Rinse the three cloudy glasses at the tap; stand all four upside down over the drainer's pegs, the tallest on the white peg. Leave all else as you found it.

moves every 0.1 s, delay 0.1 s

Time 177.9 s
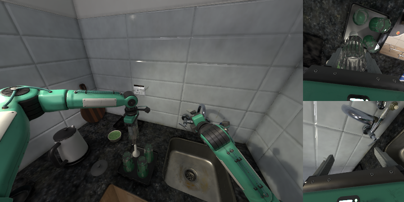C528 R559592369501535594545583468110e614634274 L472614366500600500480500402062e392540322

hold
L501503498
L500508499
L499517499
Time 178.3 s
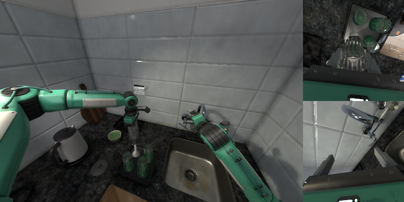C528 R559592369501535594545584468110e614634274 L473614366500600500480500402062e392541322

L499525499
L498533499500500499500e503516505
L498538500e503518505
L498540500500500499500e505520506
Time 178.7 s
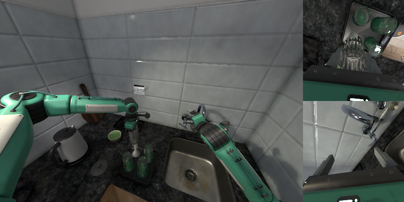C528 R559592369501535594545584468110e614634274 L472626366501600500480500402062e392546323

L499539499
L499533499500500499500
L499527499
L499517499
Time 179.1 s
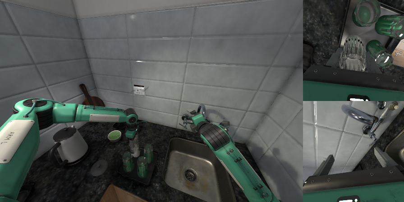C528 R559592369501535594545584468110e614634274 L472643366502600499480500402062e393554325

L500510499
L501505498
L500502498
L500500499
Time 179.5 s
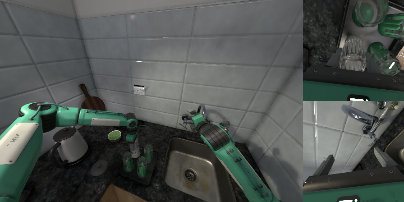C528 R559592369501535594545584468110e614634274 L471649366502600500480500402062e394558326

hold
hold
hold
hold
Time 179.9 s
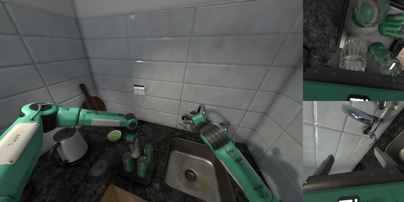C528 R559592369501535594545584468110e614634274 L471650366502600500480500402062e394558326

L500500499
L500502499
L500503499
L500498499
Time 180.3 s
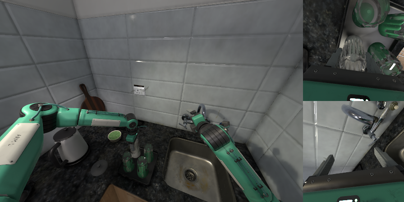C528 R559592369501535594545584468110e614634274 L471650366502600500480500402062e394559326

hold
hold
hold
hold
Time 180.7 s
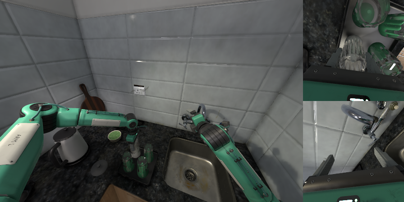C528 R559592369501535594545583468110e614634274 L472650366502600499480500402062e394559326

hold
L500499499500500500514
hold
hold
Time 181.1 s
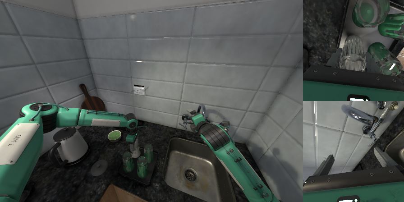C528 R559592369501535594545584468110e614634274 L471650366502600500480500402070e394559326

hold
hold
hold
L500496499
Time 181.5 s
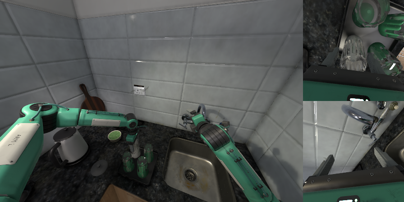C528 R559592369501535594545584468110e614634274 L471650366502600499480500402076e394559326

L500490499
L499482498
L498471498
L494463497
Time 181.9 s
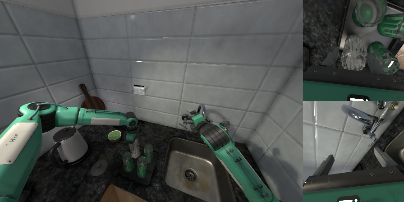C528 R559592369501535594545584468110e614634274 L471646366502600500480500402076e393557325

L486461495e486481490
L475463492e478480484
L462467489
L455471487
